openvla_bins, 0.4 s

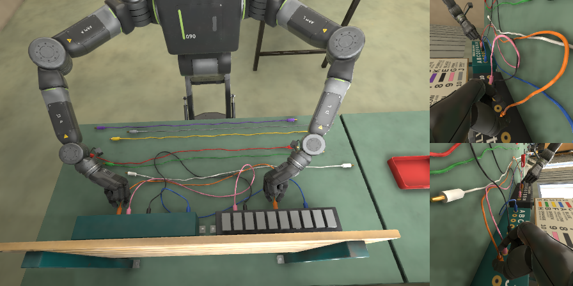R -329 211 756, 7 97 24, 100 -6 -2, 7, tips 15 31 124, 16 63 126, 7 44 71, -10 40 63, -22 40 57. L 204 191 749, 2 97 24, 100 -2 0, 4, tips 16 -33 124, 20 -61 126, 7 -44 65, -10 -42 58, -21 -41 53. Base. Camera 809, -3 -50 -87

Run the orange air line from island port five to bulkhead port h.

129 130 127 128 128 128 1 128 132 128 129 124 128 128 128 128 128 128 128 128 128 128 127 130 128 128 128 128 0 127 127 128 128 133 128 128 128 128 128 128 128 128 128 128 128 128 128
